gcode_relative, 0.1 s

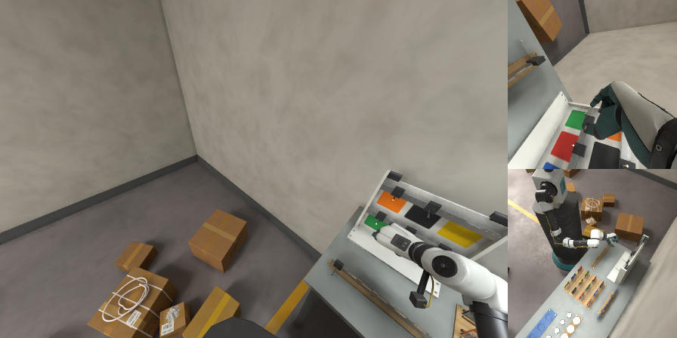R 554 -236 199, 64 -25 -73, 37 93 0, 21, tips 15 22 124, 15 72 125, 7 44 74, -10 40 66, -22 39 59. Base. Camera 70 33 751, 72 35 -60, 43 -90 0

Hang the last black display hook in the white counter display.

G91 G1 X-9.9 Y14.3 Z-16.2 A0.0 B0.0 C0.0 S21.1
